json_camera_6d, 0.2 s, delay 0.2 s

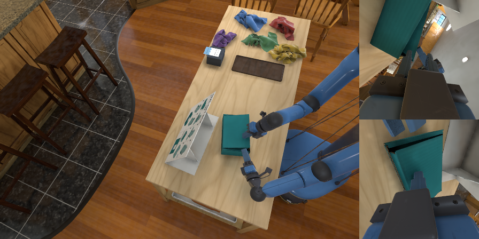R 368 90 1270, -41 39 82, -90 -30 -30, 0. L 357 182 1226, -11 -81 58, -44 -49 -76, 36. Base. Camera 1296, -7 -49 -87
{"right": {"position": [0.368, 0.090, 1.270], "rotation": [-0.126, 0.869, -0.479, -0.904, -0.299, -0.305], "gripper": 0.000}, "left": {"position": [0.357, 0.182, 1.226], "rotation": [-0.893, 0.337, 0.298, -0.436, -0.486, -0.758], "gripper": 0.036}, "base": [0.000, 0.000, 0.000]}

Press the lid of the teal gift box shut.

{"right": {"position": [0.376, 0.106, 1.295], "rotation": [-0.127, 0.868, -0.479, -0.905, -0.299, -0.303], "gripper": 0.000}, "left": {"position": [0.357, 0.182, 1.227], "rotation": [-0.893, 0.337, 0.298, -0.436, -0.486, -0.758], "gripper": 0.036}, "base": [0.000, 0.000, 0.000]}
